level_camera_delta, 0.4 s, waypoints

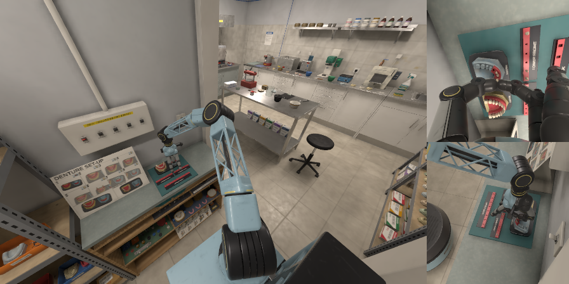R -327 844 792, -2 100 5, 45 6 -89, 0, tips 0 -12 158, 30 107 171, 0 8 160, -30 95 176. Camera 914, 0 64 77, 100 0 0

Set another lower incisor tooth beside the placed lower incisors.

R500506500500500500500t500507496i500500500m500489494r500501499
